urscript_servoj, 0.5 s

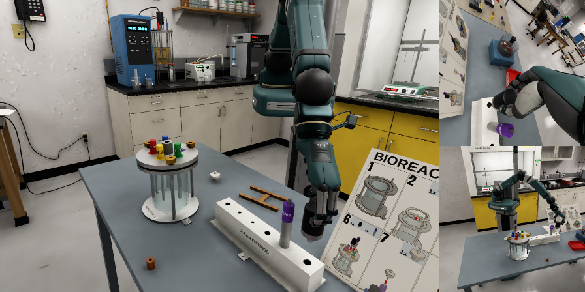R joints -89 52 81 17 0, 52 667 189, 0 -12 -99, 1 99 -12, 34, tips 15 21 124, 23 70 126, 5 70 125. Torso joints 738. Base. Camera 206 1105 478, 7 -93 -35, -100 -8 1
servoj([-1.5602, 0.9067, 1.4051, 0.2997, -0.0036])
rq_move(165)
set_thumb([0.015, 0.021, 0.124])
set_index([0.023, 0.070, 0.126])
set_middle([0.005, 0.070, 0.125])
set_torso([0.738])
set_base([0.000, 0.000, 0.0000])

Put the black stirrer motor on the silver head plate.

servoj([-1.5200, 0.6804, 1.4610, 0.4774, -0.0033])
rq_move(203)
set_thumb([0.017, 0.053, 0.113])
set_index([0.022, 0.054, 0.121])
set_middle([0.005, 0.055, 0.119])
set_base([0.000, 0.000, 0.0001])
